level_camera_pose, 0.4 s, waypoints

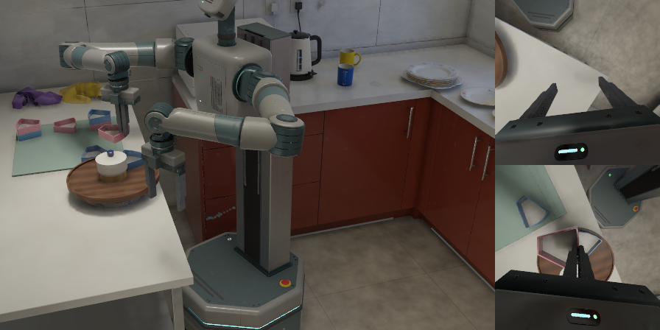R -444 928 1961, 0 100 0, 95 0 -31, 4. L -237 925 1493, 0 100 0, 79 0 -61, 104. Base. Camera 1104, 0 48 88, 100 0 0
R389732740500600500595500469004 L441731623500600500579500439104 B500500500

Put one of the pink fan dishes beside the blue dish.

R412728727500600500598500520000
